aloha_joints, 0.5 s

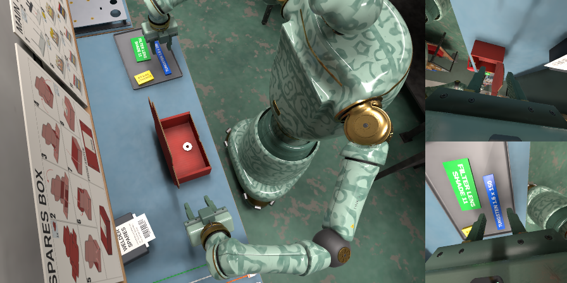R joints 57 50 -38 106 122 -141 -2, 493 -321 63, 0 0 -100, -100 -8 0, 46. L joints 60 52 -32 86 142 -107 -28, 544 267 144, 4 -74 -67, 100 6 -1, 46. Torso joints 243. Base. Camera 649 414 993, -22 -34 -92, -94 31 11
[1.054, 0.910, -0.567, 1.509, 2.470, -1.876, -0.483, 0.42, 0.991, 0.881, -0.656, 1.842, 2.127, -2.469, -0.027, 0.42, 0.243, 0.000, 0.000, 0.000]

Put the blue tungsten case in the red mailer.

[1.054, 0.910, -0.567, 1.509, 2.470, -1.876, -0.483, 0.42, 0.866, 0.813, -0.613, 1.827, 1.951, -2.395, -0.119, 0.42, 0.243, 0.000, 0.000, 0.000]
